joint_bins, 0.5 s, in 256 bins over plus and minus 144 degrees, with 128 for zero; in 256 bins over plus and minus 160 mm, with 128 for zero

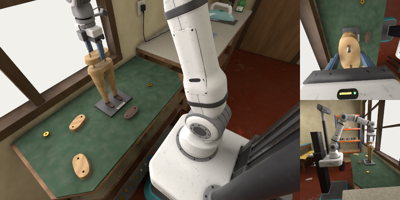R joints 1 20 91 0 70 -91, 589 -13 1099, 0 0 -100, -100 0 0, 66. Torso joints 481. Base. Camera 48 319 1443, 40 -53 -75, -81 -58 -2

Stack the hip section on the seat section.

128 129 130 128 125 128 192 128 128 128 128
